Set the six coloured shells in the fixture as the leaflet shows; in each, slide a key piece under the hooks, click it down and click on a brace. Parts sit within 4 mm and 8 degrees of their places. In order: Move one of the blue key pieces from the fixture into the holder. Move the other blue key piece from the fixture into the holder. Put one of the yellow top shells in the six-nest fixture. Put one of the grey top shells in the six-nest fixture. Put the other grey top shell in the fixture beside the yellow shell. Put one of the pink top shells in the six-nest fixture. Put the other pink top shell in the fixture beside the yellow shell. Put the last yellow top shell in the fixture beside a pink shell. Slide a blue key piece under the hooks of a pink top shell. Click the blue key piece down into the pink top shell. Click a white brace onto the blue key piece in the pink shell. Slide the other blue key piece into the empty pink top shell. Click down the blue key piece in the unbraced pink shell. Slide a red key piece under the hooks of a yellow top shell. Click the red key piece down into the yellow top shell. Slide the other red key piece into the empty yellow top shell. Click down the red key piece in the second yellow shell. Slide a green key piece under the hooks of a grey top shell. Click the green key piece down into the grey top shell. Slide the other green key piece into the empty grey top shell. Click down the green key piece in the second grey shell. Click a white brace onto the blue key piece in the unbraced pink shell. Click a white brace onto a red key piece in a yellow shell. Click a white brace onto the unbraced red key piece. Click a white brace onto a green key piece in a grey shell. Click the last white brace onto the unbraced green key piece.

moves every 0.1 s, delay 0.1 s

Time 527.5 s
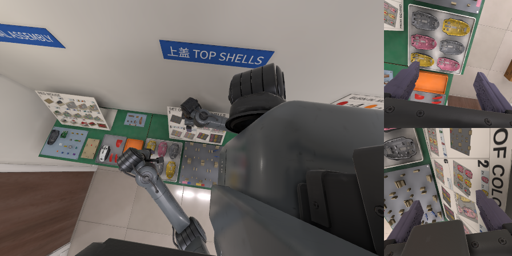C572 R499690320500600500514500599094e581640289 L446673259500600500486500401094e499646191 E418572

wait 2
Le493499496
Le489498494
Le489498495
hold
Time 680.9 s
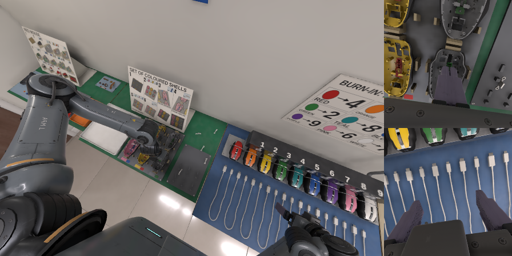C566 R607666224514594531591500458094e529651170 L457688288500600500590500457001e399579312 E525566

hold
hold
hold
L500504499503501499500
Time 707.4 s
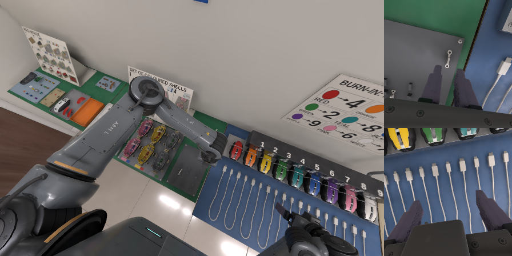C566 R607666224514594531591500458094e529651170 L521688280500600500592500460024e466580311 E525566

L501511504500500500490
L502521507
L502520504
L501513501
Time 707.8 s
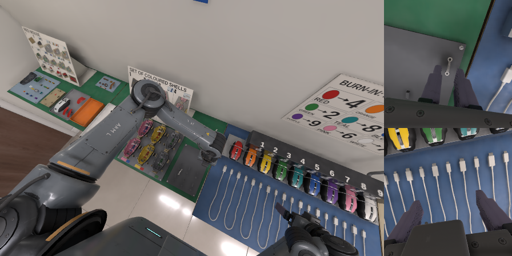C566 R607666224514594531591500458094e529651170 L521694282500600500592500460024e466583311 E525566

hold
hold
L500500500
hold
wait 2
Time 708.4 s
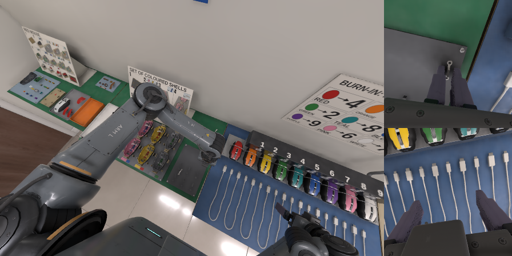C566 R607666224514594531591500458094e529651170 L521696282500600500592500460014e467585310 E525566

L500500500500500500486
hold
hold
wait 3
L500496500
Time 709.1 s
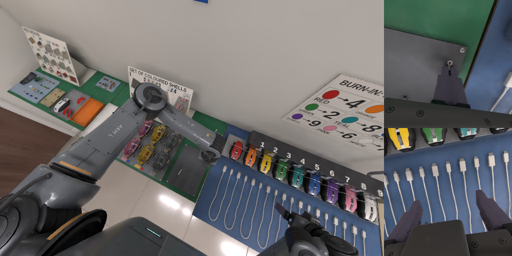C566 R607666224514594531591500458094e529651170 L521696282500600500592500460002e467585310 E525566

L500489500
L500482500
L500477500
L491479502500495501500
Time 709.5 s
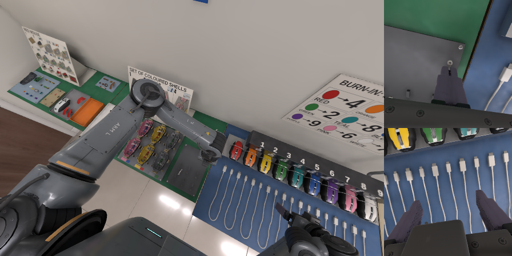C566 R607666224514594531591500458094e529651170 L521690282501600500592499460002e466583311 E525566

L476488504500486501500
L461493507500477500500e463496513
L449495509500471500500e451496514
L443495510500468500500e444498511
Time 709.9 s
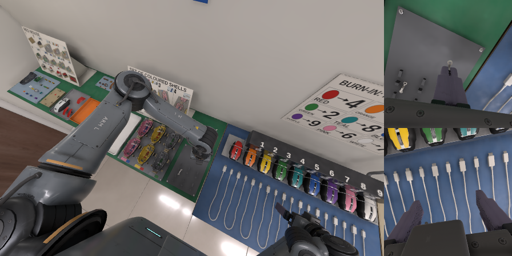C566 R607666224514594531591500458094e529651170 L509685285500600500599500485002e456579315 E525566

L442496509500468500500e440499507
L443497509499467500500e437499502
L443499509499467501500e437500497
L443501509500467501500e437499492
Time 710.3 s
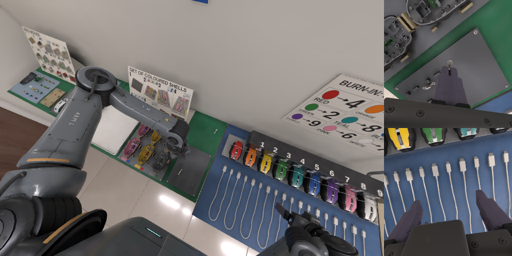C566 R607666224514594531591501458094e529651170 L483683289501600500593500535002e429578319 E525566

L443502510500467500500e436497485
L443503510500468500500
L443504510500467500500
L446505509500469500500
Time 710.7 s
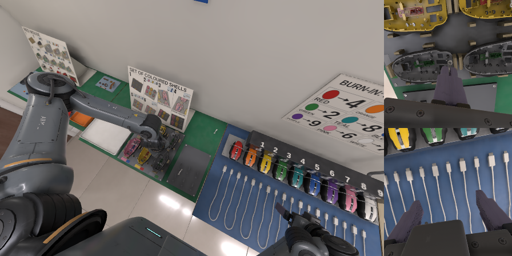C566 R607666224514594531591501458094e529651170 L458684293500600500564500576002e400577312 E525566

L450506508500472500500
L460505506500477501500
L472504505500484501500
L484505504500490500500
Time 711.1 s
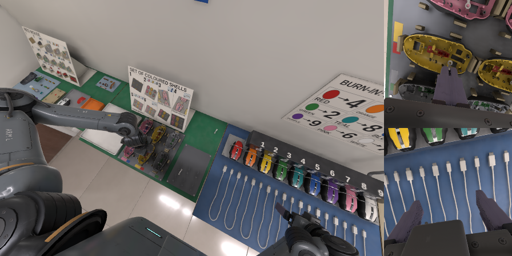C566 R607666224514594531591501458094e529651170 L437686297500600500528500596002e375576296 E525566

L494508501
L499508500
hold
hold
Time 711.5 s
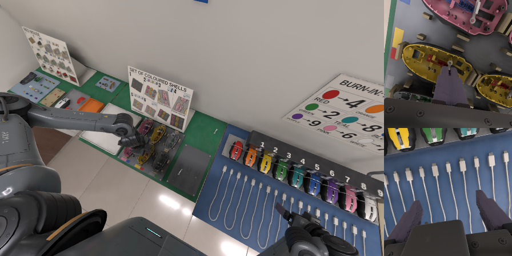C566 R607666224514594531591500458094e529651170 L435689297500600500524500597002e374577295 E525566

hold
L502500500500502500500
L503501500500503500500
L502502500500503500500
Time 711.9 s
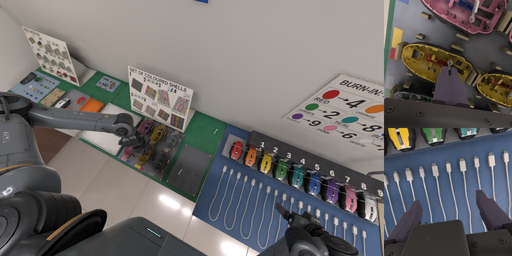C566 R607666224514594531591500458094e529651170 L436689297500600500526500596002e375577296 E525566

L500502500
L499503500500500500500
L500504500
hold
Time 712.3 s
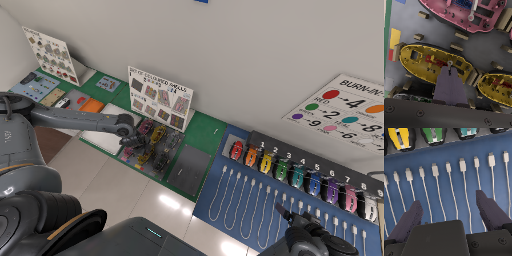C566 R607666224514594531591500458094e529651170 L436690297500600500527500596002e375577296 E525566

L500501500
hold
hold
L500503500
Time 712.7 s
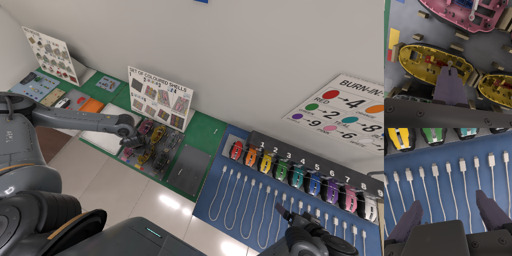C566 R607666224514594531591500458094e529651170 L436691297500600500527500596002e375578296 E525566

L500505500
L500506500
L500508500
hold
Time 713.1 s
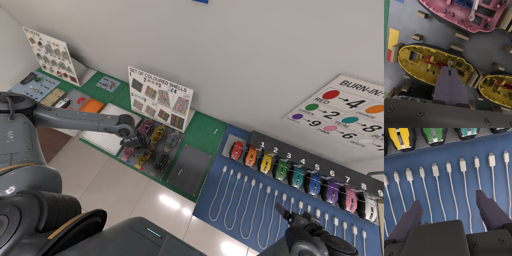C566 R607666224514594531591500458094e529651170 L436692297500600500528500596002e376578297 E525566

hold
L500503500
L500500500
hold
L500500500
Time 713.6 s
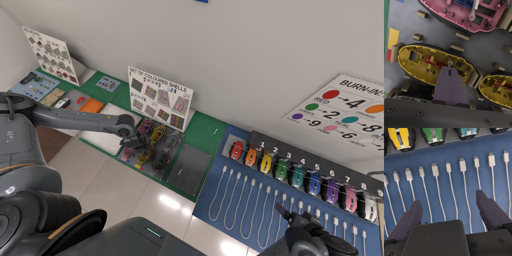C566 R607666224514594531591500458094e529651170 L436691297500600500527500596002e375578297 E525566

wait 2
L500499500500500500522
hold
L500500500
hold
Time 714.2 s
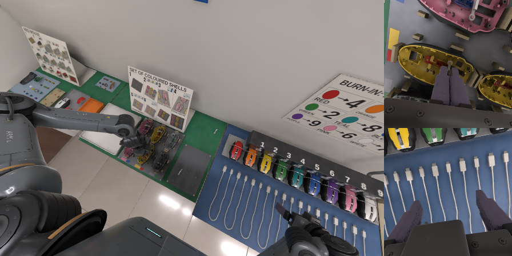C566 R607666224514594531591500458094e529651170 L436691297500600500527500596013e375578296 E525566

hold
hold
L500497500
L500490500
L509488503500497500500
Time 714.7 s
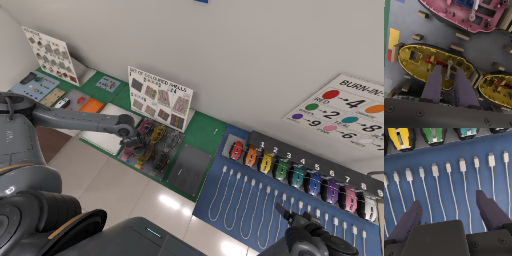C566 R607666224514594531591500458094e529651170 L436691297500600500527500596024e375578296 E525566

L525492509500491500500
L542495515500486500500
L555495519500483500500
L561495520500481500500
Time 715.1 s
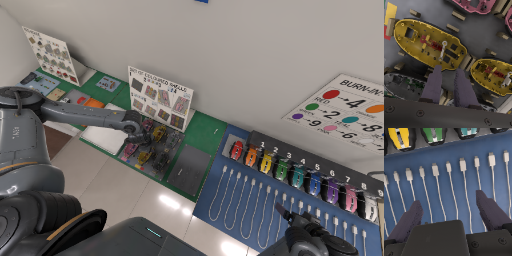C566 R607666224514594531591500458094e529651170 L449687302500600500512500599024e389579307 E525566

L562496520500480500500
L561497520500479500500
L561498520500479500500
L561498520500480500500e560503512
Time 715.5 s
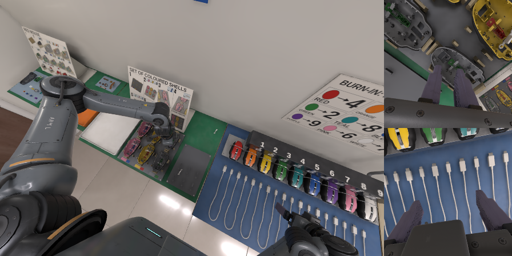C566 R607666224514594531591500458094e529651170 L476685311500600500481500598024e415583316 E525566

L561499520500480500500e559504507
L561500521501480500500e557509501
L560502520500480500500e557510496
L561504520500480500500e561509491
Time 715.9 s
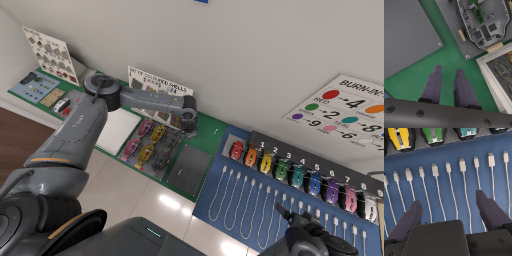C566 R607666224514594531591500458094e529651170 L504685320500600500452500587024e441586317 E525566

L561504521501480500500e565506486
L558504520501481500500
L553505519501483500500
L542506515501486500500e557504470
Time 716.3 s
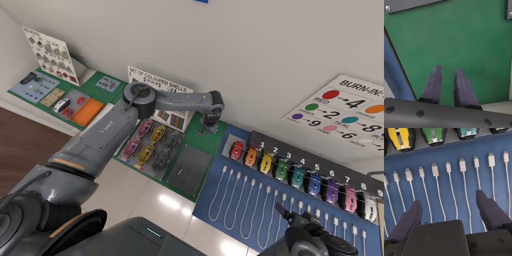C566 R607666224514594531591500458094e529651170 L527686327499600499430500572024e463588311 E525566

L529504511501490499500e544502474
L517501508501494499500e527501482
L506501504
hold
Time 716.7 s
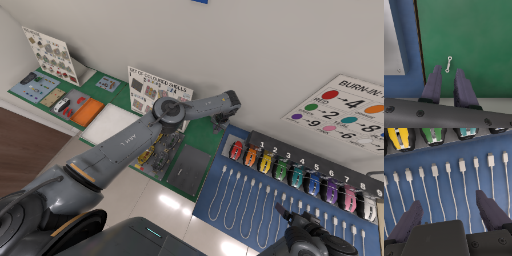C566 R607666224514594531591500458094e529651170 L541688332500600499419500559024e483590299 E525566

hold
hold
L500515502500501500490
L499528504500502500500
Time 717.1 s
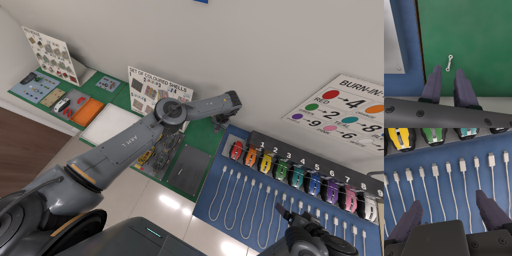C566 R607666224514594531591500458094e529651170 L542688332500600500419500559024e483589299 E525566

L499524501
L500513500e511510485
L500505502e506504492
Le502502497
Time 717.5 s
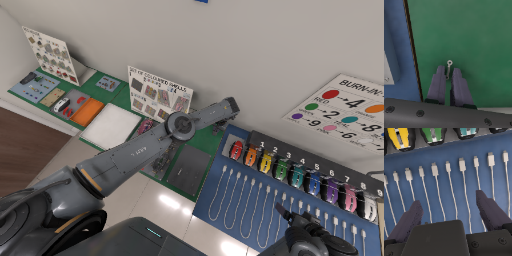C566 R607666224514594531591500458094e529651170 L541698333500600500420500560014e490596290 E525566

hold
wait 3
L500500500500500500486
hold
hold
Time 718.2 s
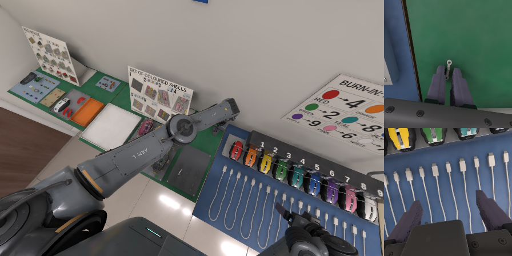C566 R607666224514594531591500458094e529651170 L541698333500600500420500560014e490597289 E525566

hold
hold
hold
L501496500
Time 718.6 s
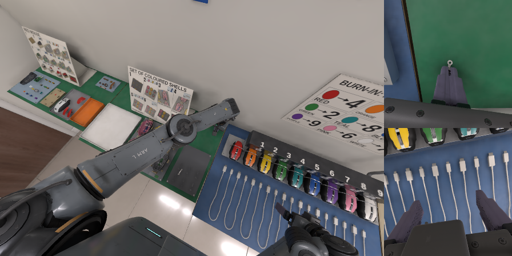C566 R607666224514594531591500458094e529651170 L541698333500600500420500560002e490597289 E525566

L500488500e493493511
L499479501e484489521
L499473501e481484524
L492476498500504500500
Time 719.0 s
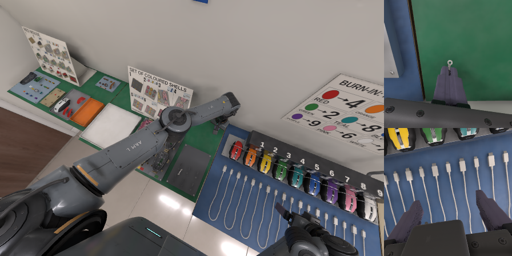C566 R607666224514594531591500458094e529651170 L541691333500600500420500560002e487594294 E525566

L480486494500510500500
L465493492499516500500
L454494490499522500500
L449494488499526500500
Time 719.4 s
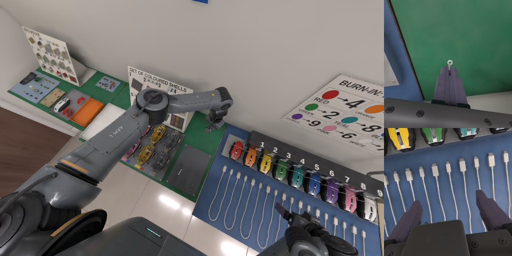C566 R607666224514594531591501458094e529651170 L527685330500600501436500577002e462588311 E525566

L447496487499527500500
L447499486499526501500e447489513
L447500487500526501500e451487509
L447501488499526500500
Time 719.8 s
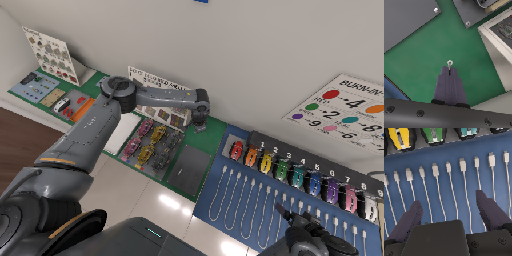C566 R607665224514594531591501458094e529651170 L507683326500600501467499595002e443585317 E525566

L447504488499526500500
L449506488500525501500
L454506489500523500500
L462506491499519500500
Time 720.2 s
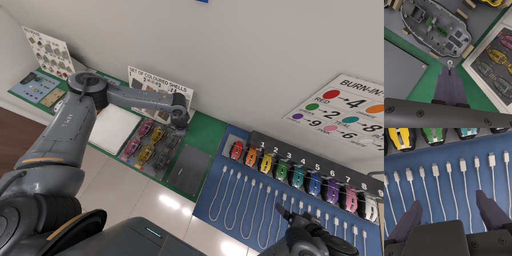C566 R607665224514594531591501458094e529651170 L484685321500600501506499600002e422581318 E525566

L473505494499514500500
L484505496500508500500
L493508498
L499508499
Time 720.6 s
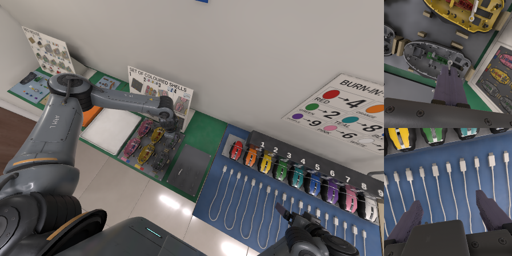C566 R607665224514594531591500458094e529651170 L473687318500600500524500597002e410581315 E525566

hold
hold
L500500501
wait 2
L500501501
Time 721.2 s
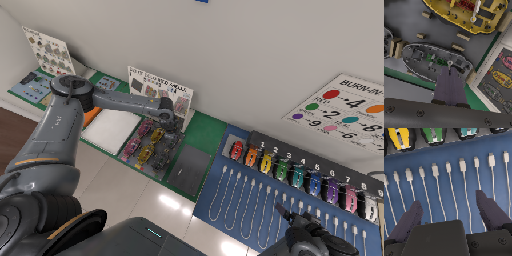C566 R607665224514594531591500458094e529651170 L473689318500600500524500597002e410582315 E525566

hold
L500502500
L500503500
L500504500
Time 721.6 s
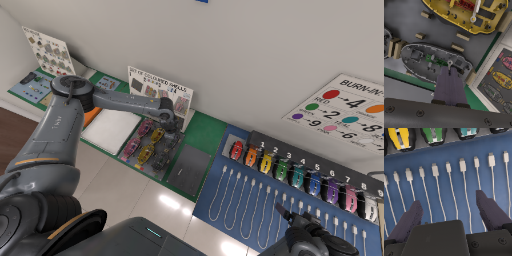C566 R607665224514594531591500458094e529651170 L473690318500600500524500597002e410582315 E525566

L500503500
L500502500
hold
hold
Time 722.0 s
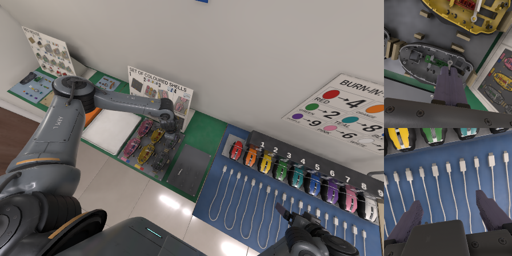C566 R607665224514594531591500458094e529651170 L473691319500600500524500597002e411583315 E525566

hold
L500503500
L500506500
L500507500
L500508500e504500501
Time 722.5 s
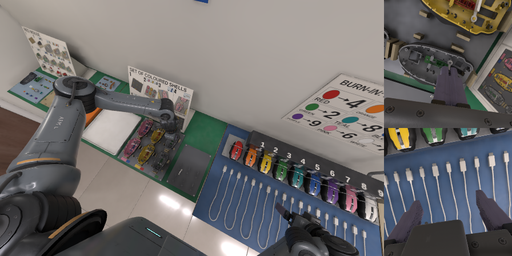C566 R607665224514594531591500458094e529651170 L474691319500600500524500597002e411583315 E525566

Le502502500
L500507500
L500504500
L500500500
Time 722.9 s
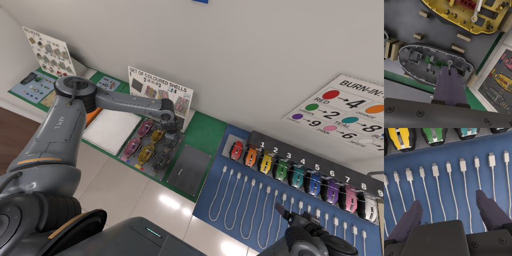C566 R607666224514594531591500458094e529651170 L474692319500600500524500597002e412583315 E525566

hold
L500500500
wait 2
L500500500500500500522
hold
